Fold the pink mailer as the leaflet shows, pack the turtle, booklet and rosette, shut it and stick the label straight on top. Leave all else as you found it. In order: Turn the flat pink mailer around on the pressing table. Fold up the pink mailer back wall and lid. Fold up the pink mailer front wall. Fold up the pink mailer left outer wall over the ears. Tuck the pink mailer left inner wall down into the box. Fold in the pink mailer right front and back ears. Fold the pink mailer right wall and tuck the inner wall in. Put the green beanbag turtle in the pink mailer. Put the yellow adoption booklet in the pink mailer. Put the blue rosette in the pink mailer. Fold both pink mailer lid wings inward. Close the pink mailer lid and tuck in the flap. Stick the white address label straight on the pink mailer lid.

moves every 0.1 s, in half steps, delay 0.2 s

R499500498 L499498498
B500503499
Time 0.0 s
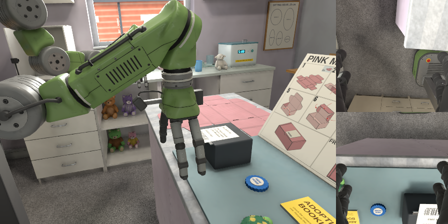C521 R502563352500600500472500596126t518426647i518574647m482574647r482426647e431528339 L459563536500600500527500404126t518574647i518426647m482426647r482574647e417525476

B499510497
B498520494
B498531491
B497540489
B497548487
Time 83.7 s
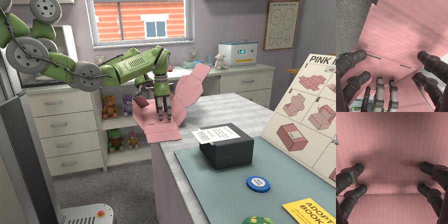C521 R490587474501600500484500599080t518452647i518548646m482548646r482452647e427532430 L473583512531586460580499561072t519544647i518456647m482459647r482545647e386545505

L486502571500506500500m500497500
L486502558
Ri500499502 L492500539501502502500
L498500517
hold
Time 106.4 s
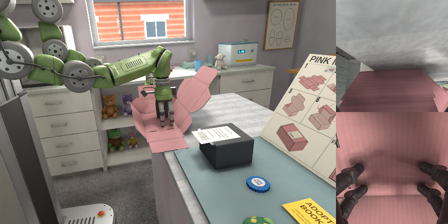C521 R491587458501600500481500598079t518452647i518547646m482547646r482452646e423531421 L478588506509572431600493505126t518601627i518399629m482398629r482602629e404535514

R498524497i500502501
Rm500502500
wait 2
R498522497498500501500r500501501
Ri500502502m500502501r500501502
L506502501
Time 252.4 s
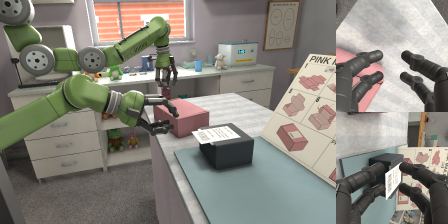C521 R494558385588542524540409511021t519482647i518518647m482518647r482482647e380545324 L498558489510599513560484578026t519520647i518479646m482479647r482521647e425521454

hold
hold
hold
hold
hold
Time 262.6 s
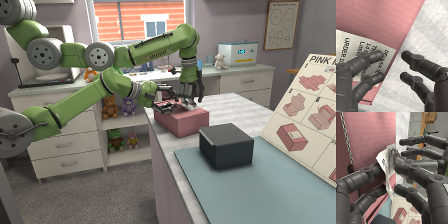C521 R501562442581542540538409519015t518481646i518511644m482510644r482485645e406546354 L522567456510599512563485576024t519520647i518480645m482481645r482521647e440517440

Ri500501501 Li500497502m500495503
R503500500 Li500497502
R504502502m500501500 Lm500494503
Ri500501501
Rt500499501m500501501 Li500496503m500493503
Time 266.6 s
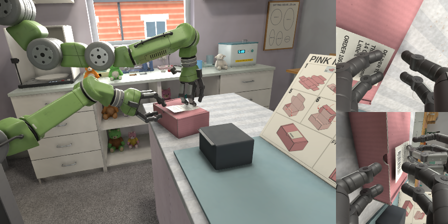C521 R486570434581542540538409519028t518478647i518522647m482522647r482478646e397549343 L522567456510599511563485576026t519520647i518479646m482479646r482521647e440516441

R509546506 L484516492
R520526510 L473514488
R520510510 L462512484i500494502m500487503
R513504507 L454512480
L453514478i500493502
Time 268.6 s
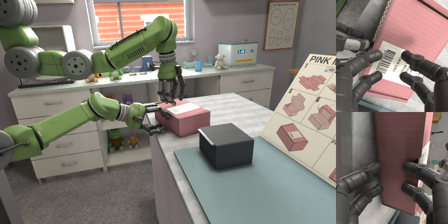C521 R489580436581542540538409519029t518478647i518523647m482522647r482478646e399551345 L501561446510599512563485576026t519520647i518478647m482478647r482521647e422522435

hold
R496498498
hold
hold
hold
R491498494t500498500i500502500m500503500r500498501 L495490504t500503500i500498500m500498500r500503500
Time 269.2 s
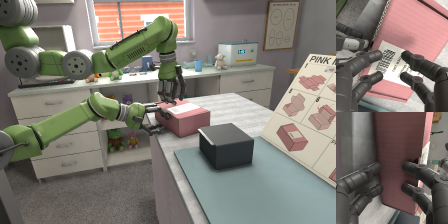C521 R489580436581542540538409519028t518478647i518522647m482522647r482478646e399551345 L502561446510599512563485576026t519520647i518478647m482479647r482521647e422522435

R482496489t500492500i500508500m500508500r500492501 L493482513t500509500i500493500m500492500r500508500
R467494483t500487500i500513500m500514500r500487501 L487470533t500514500i500487500m500487500r500513500
R459492476t500487500i500514500m500514500r500486500 L484464552502500499500t500514500i500486500m500485500r500515500
R465480467t500491500 L480464576503500498500
R477464460i500505499 L478468590503500498500e498500534
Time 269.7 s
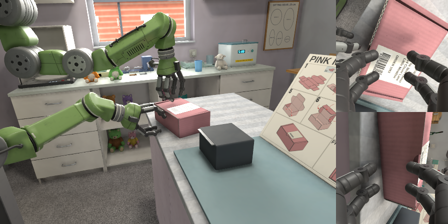C521 R484579433581542540538409519051t518466647i518533647m482533647r482467647e396551340 L500556453510599512563484576050t519533647i518468647m482468647r482532647e421520438

R497444450 L477470598503500498500m500498500
R514430442 L478472600503500498500
R522424440 L478472597503500498500
R522432446 L480474589503498498500
R515452461 L483480566504498499500
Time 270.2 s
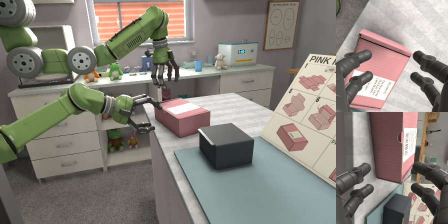C521 R483567422581542541538409519060t518462647i518538646m482538647r482462647e391549332 L496549475512598514563482576059t519538647i518463647m482462647r482538647e421519445

R509472478 L489488541504500499500
R503488490 L493494518
hold
hold
hold
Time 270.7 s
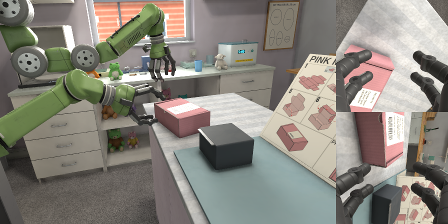C521 R486558415581542540538409519060t518462647i518538646m482538647r482462647e389547329 L493546488513598516562479575059t519538647i518463647m482462647r482538647e421518451

L499498498
hold
hold
R499498498
hold
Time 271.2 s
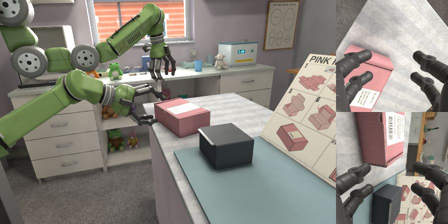C521 R485559415581542540538409519060t518462647i518538646m482538647r482462647e389547329 L493546488513598516562479575059t519538647i518463647m482462647r482538647e421518451

hold
hold
hold
hold
hold
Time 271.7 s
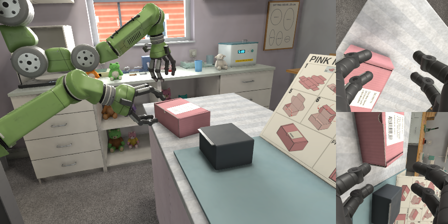C521 R486558415581542540538409519060t518462647i518538646m482538647r482462647e389547329 L493546488513598516562479575059t519538647i518463647m482462647r482538647e421518451

done
